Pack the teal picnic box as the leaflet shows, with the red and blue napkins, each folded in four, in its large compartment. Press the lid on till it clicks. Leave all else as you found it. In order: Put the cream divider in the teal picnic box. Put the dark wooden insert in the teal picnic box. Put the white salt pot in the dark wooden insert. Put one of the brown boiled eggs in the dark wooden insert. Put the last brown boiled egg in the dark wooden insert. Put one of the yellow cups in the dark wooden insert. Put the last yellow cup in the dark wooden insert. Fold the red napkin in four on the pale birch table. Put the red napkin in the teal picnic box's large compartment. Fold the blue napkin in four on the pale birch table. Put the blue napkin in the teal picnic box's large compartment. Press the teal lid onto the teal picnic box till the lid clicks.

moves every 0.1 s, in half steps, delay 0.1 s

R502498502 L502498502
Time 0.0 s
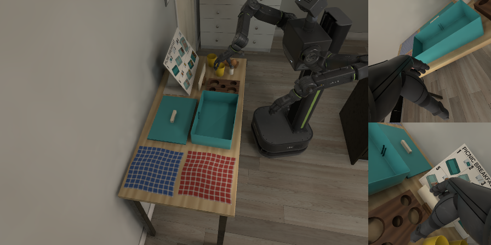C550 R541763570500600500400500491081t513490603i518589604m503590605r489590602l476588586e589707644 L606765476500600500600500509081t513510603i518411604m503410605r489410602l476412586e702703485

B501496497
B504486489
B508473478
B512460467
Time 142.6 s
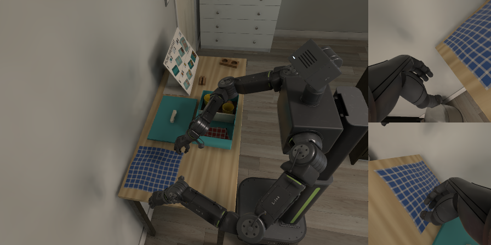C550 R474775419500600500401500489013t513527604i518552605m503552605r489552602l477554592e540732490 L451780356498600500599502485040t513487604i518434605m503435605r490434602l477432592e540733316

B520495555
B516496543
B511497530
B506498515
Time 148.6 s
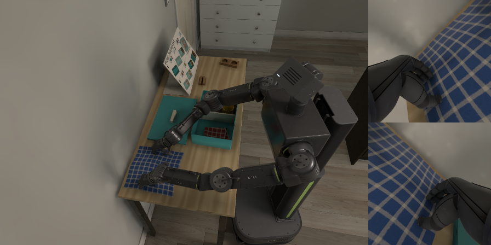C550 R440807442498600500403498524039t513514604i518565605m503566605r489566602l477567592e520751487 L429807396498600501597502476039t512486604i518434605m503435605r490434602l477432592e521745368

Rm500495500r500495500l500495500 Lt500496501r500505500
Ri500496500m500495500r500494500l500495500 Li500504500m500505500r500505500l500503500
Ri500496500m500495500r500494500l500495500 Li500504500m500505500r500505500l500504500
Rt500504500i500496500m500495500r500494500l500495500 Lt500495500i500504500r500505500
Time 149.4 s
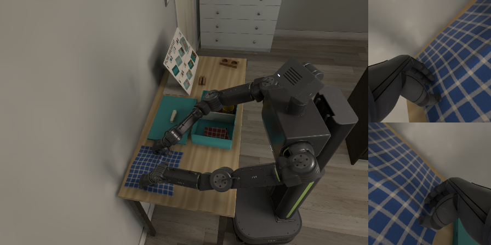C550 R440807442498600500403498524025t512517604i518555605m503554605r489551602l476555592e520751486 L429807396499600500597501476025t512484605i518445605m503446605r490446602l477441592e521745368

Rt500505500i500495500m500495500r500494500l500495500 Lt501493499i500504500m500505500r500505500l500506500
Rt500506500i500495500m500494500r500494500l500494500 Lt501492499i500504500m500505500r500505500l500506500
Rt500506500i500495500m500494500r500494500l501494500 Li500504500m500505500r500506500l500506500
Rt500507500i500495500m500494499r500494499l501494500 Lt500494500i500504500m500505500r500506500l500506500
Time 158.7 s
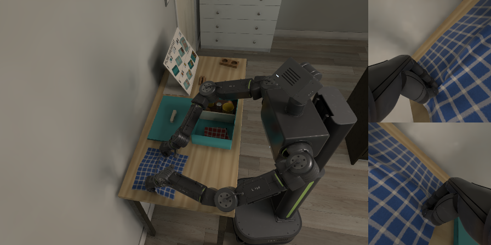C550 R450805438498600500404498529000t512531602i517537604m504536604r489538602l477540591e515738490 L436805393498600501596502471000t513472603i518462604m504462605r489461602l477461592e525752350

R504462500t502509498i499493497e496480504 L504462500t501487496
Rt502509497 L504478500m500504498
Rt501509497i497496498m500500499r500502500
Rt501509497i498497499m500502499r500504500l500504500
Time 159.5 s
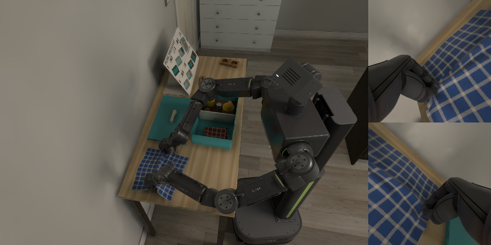C550 R450799438498600501404498529000t512532603i518538604m504539604r489542602l477544591e515734492 L436800393498600501596502471000t512470603i518464603m503463605r489461602l477461592e524750347

Ri500502500
hold
Rt502505498i500499499m500499499
Rt502509497i499498499
Rt501502500i500505502m500505501r500507501l499506502 Lt501496498i499499500m500496500r499493501l497494501
Rt501488501i502522504m499518502r500515501l498514502 Lt500510501i501483504m500483502r499482502l497480502
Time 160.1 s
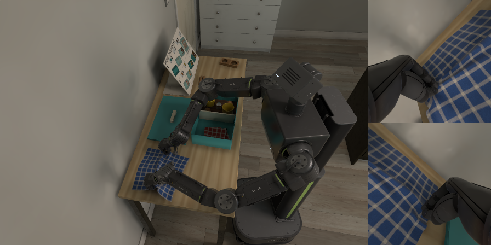C550 R450799438498600501404498529000t512531603i517537604m504540604r489542603l477544591e515734492 L436800393498600501596502471000t512470603i518464603m503463605r489461602l477460592e524750347

Rt501478502i501532502m500526502r499524501l500525501 Lt500521502i501467503m499470502r500471501l500471501
Rt500478501i500527500m500525500r500523499l501522499 Lt501522502i500470502m500475501l502474499
Ri499516497l502513499 Li499481499m501487499r502488498
Rm500508499l501506498 Li499490498m501492498r501493498l502493498
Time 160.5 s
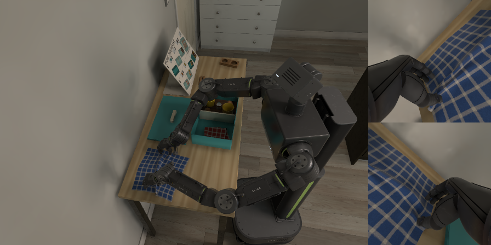C550 R450799438498600501404498529044t512510605i518567607m503567606r489567603l476570593e515734492 L436800393498600501596502471042t513489605i519435607m503435607r489433604l476431593e524750347

Rr501503499l501503499
Rm500501500
Lm500498500
R502500500 L502500500r500499500
R500516500 L500516500
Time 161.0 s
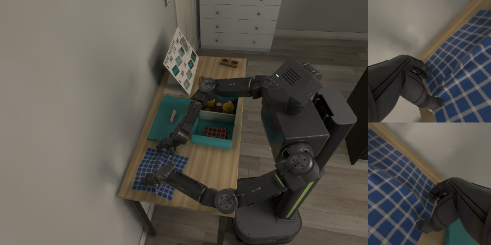C550 R450799438498600501404498529052t512507605i517571605m503572605r490572602l477574592e515734492 L436800393498600501596502471052t513493605i518428605m503429605r489428602l477426592e524750347

R500536500 L498534500
R500546502 L498544500
R500546502 L500544502
R502532500 L502532500
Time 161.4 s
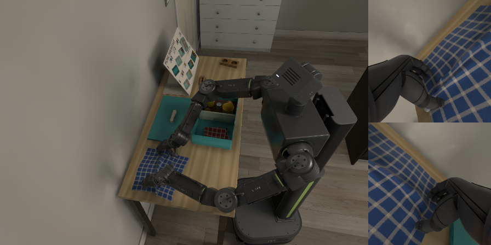C550 R450804438498600501404498529052t512507605i517571605m503572605r490572602l477574592e515736491 L436804393498600501596502471052t513493605i518428605m503428605r489428602l477426592e524751350

R502518500
hold
Rt501502500i500498500m500498500r500498500l500498500 Li500502500m500502500r500502500l500503500
Rt501505500i500495500m500495500r500495500l500495500 Lt500497500i500505500m500505500r500505500l500505500
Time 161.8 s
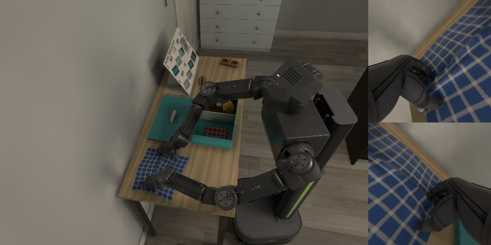C550 R450807438498600500404498529052t512507604i517571605m503572605r490572602l477574592e515738490 L436807393498600501596502471052t513493605i518428605m503428605r489428602l477426592e524751352

Rm500495500 Lr500505500l500505500
Ri500495500m500495500r500495500l500496500 Li500505500m500505500r500505500l500505500
Rt501505500i500495500m500495500r500495500l500495500 Lt500496500i500505500m500505500r500505500l500505500
Rt501506500i500495500m500495500r500495500l500495500 Li500505500m500505500r500505500l500505500
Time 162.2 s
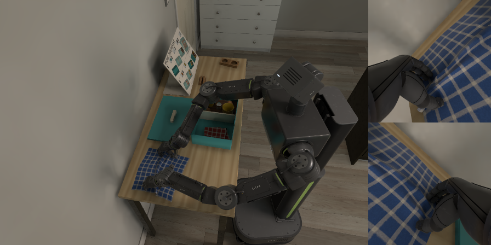C550 R450807438499600500404498529047t512508604i517566605m503567605r490567602l477569592e515738489 L436807393498600501596502471046t512492605i518433605m503433605r489433602l477432592e524751352

Rt501501500i500495500m500495500r500495500l500495500 Lt500501500i500505500m500505500r500505500l500505500
Ri500495500m500495500r500495500l500495500 Li500506500m500505500r500505500l500505500
Ri500495500m500495500r500496500l500495500 Li500506500m500505500r500505500l500505500
R502506500i500495500m500495500r500496500l500495500 Li500506500m500505500r500505500l500505500
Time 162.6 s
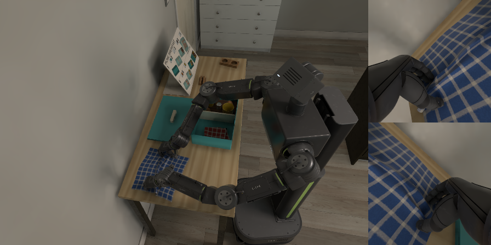C550 R449807438498600500404498529040t512508604i517561605m503561605r490561602l477562592e515738489 L436807393498600501596502471040t512493605i518440606m503440605r489439602l477439592e524751352

Ri500495500m500495500r500496500l500495500 Li500506500m500505500r500505500l500505500
Ri500494500m500495500r500496500l500495500 Li500506500m500505500r500505500l500505500
Ri500494500m500495500r500496500l500495500 Li500506500m500505500r500505500l500505500
Ri500494500m500495500r500496500l500495500 Li500506500m500505500r500505500l500505500
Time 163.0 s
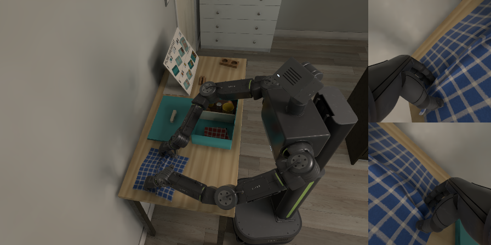C550 R449807438498600500404498529035t512508604i517555606m504555605r490556602l477556592e515738489 L436807393498600501596502471034t512493605i518447606m503446605r489446602l477445592e524751352

Ri500494500m500495500r500496500l500495500 Li500507500m500505500r500505500l500505500
Ri500494500m500495500r500496500l500495500 Li500507500m500505500r500505500l500505500
Ri500494500m500495500r500496500l500495500 Li500507499m500505500r500505500l500505500
Ri500493500m500495500r500496500l500494500 Li500508498m500505500r500505500l500505500
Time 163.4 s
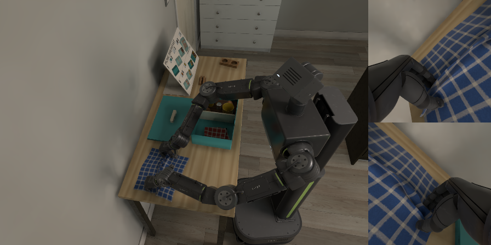C550 R449807438498600500404498529028t512508604i517548606m504549605r490551602l476549592e515738489 L435807393498600501596502471028t512493605i518454606m503452605r489452602l477451592e524751352

Ri500493499m500495500r500496500l500494500 Lm500505500r500505500l500505500
Ri500494498m500495499r500496500l501494500 Lm500505500r500506500l501506500
Rm500495500r500496500 Lm500505500r500505500
Ri500498499m500496500r500495500 Lt500487499i499503498m500501499
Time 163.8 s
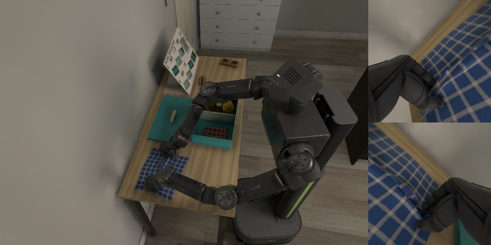C550 R449807438498600500404498529020t512509604i517540605m504542605r490546602l476542592e515738489 L436807393498600501596502471020t512493605i518461604m503459605r489458603l476458592e524751352

Rt500509500i500501501m500501500r500493500 Lt501480498i499506498m500501499
Rt501516499i500498500m500500499 Lt501475496i499507497m500503498
Rt501522498i499494498m500498499
Rt502521497i499492497m500496499 Lt501487497m501505499
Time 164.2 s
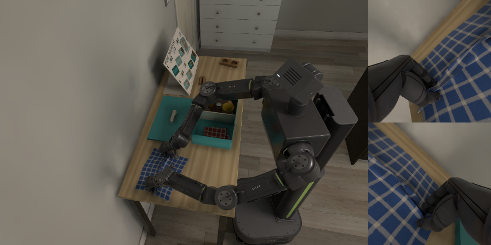C550 R450807438499600500404499529014t512513604i517539605m504540604r490539602l477540592e515738489 L436807393498600501596502471001t513478603i518466602m503462604r489461602l477460592e524752352

Rt501516497i499493497m500494499
Li498503498
Rt501513497 Lt501488497
Rt501514496
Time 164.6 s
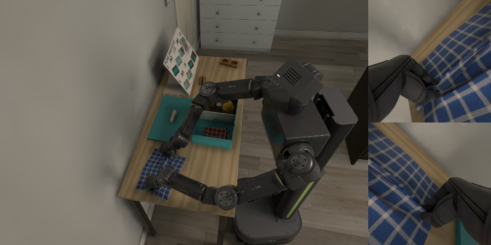C550 R450807438498600500404498529000t513524604i515536603m503536604r490538602l477540592e515738489 L436807393498600501596502471000t513476603i519466603m505464604r489461602l477460592e524752352

R502504502
R502494502 L502494500t501488497
R502484502 L502482500
R502472500 L502470500
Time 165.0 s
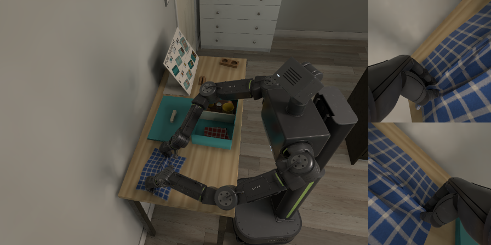C550 R450807438498600500404498529000t513524604i515536603m503536605r490538602l477540592e515738489 L436807393498600501596502471000t513476603i519464603m505464604r489461602l477460592e524752352

R502462500 L502460500
R504460500 L504460500
R502462500e494478502 L504464498
R502474500 L504474500
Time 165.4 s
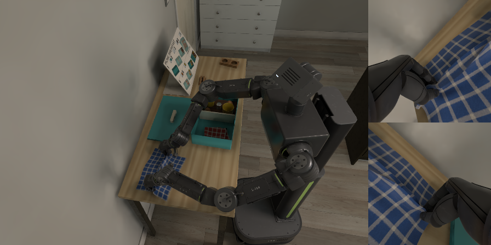C550 R449803438498600501404498529000t513524604i515536603m503537605r490538602l477540592e515736491 L435802393498600501596502471000t513475603i519464603m505464605r489461602l477460592e524750349

L502484500
hold
hold
hold
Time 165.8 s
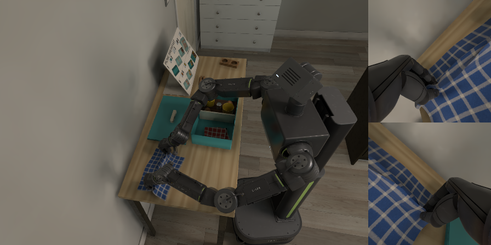C550 R449799438498600501404498529000t513524604i515536603m503537605r490538602l477540592e515734492 L435799393498600501596502471000t513475603i519464603m505464605r489461602l477460592e524750348

R502498500
R502488500 L504488500
R502468500 L504468500
R504444498 L504444500
R504424498e492452506 L506424500
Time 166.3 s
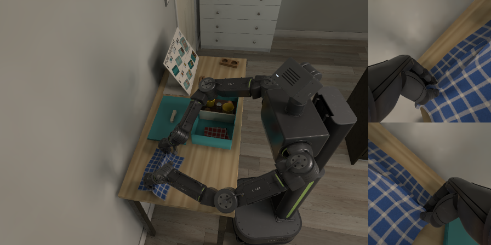C550 R449798438498600501404498529000t513524604i515536603m503537605r490538602l477540592e515733492 L435798393498600501596502471000t513475603i519464603m505464605r489461602l477460592e524749348

R508416496e490436504 L512416498
R518418493e492426506 L522418495
R534444489e494436502 L536444491
R553486484e494450494 L553488484
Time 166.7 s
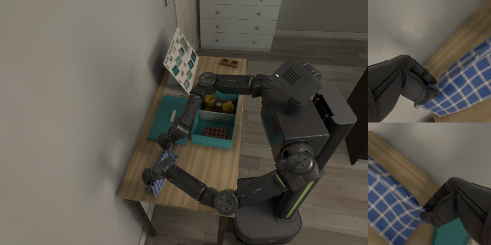C550 R450786438498600500404498528000t513524604i515536603m503537605r490538602l477540592e514724494 L437786393498600501596502471000t513475603i519464603m505464605r489461602l477460592e523745344

R569526479e494464488 L569528477
R579550475e491470480 L579552475
R583556475e489482472 L583558473
R587554475e489486468 L587556473e550536438
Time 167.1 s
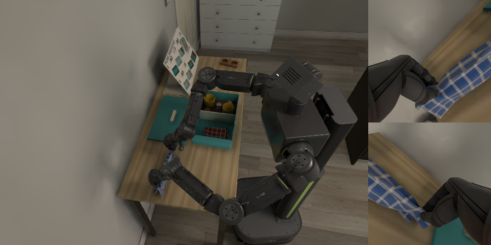C550 R460787435498600500404498528000t513524604i515536603m503537605r490538602l477540592e513717493 L446786390497600500596503471000t513475603i519464603m505464605r489461602l477460592e528749335

R589550475e489494468 L591552473
R591546475e489502464 L593548472
R593544472e488500458 L595546472
R593544472e488492446 L595546472e539514465
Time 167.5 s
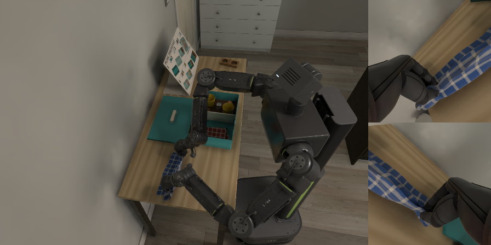C550 R473795431498600501404497529000t513524604i515536603m503537605r490538602l477540592e512715489 L460795386497600501596503471000t513475603i519464603m505464605r489461602l477460592e537754325

R591542473e488492438 L593544472e560520450
R589540475e488490436 L589540473
R581534477e492496438 L581534475
R569526481e494504448 L569526479
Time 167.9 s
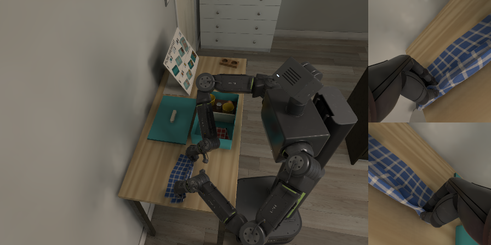C550 R488802426498600500404498529000t513524604i515536603m503537605r490538602l477540592e510714480 L474802381497600501596503471000t513475603i519464603m505464605r489461602l477460592e547757316

R556518486t501512497i501495498m501499499r499502500l499501500e497510464 L558520486t501490497i498504498m499501498r500499500l499499500
R544508490t501507498i502503500m500506500r499507501l498506501 L544510488t500495499i499496501m499493500r500493500l498492501
R534500493t500499500i502515502m500518502r499515501l499515501 L534502493t500502500i499485502m499484501r499487500l498482501
R530496493t500496501i502521502m500517501r500515500l500516500e497502484 L530496493t500506501i500479502m500482501r500482500l500483500
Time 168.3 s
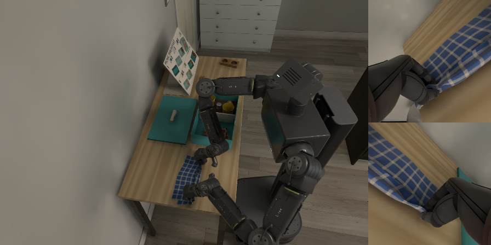C550 R498806423498600501404498529001t513525604i516537604m503538605r489540602l476542592e509715473 L484806378497600501596503471000t513474603i519463604m504462604r489460602l476458592e554758311

R528496493t500494501i501519500m501512499e499496480 L528494493i499483501m500488500e508494492
R528496493t500496501i501511500m501507499r501508499l501505499e499490474 L528494493m500492500l501495499e513496485
R528496493i500503500l501504499e499484474 L528496493l501497499
R528494491r500503500e501486468 L528496493
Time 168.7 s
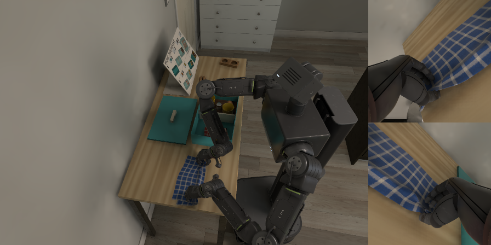C550 R502805422498600501404498529023t513521604i518558605m503556605r489555602l476557592e509714470 L488805377498600501596502471023t513479604i518443605m504444605r489442602l476442592e556757309

R524494495e501484472 L524496493
R518496497e501492480 L518496497
hold
hold
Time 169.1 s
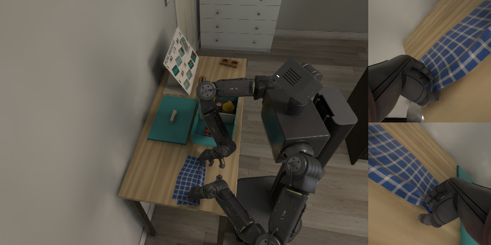C550 R506805421498600501404498529025t513520605i517558605m504558605r489558602l477560591e509712466 L492805376498600501596502471025t513480604i517442605m504442605r489442602l477440591e559757307

hold
hold
hold
L500498502
R500500504
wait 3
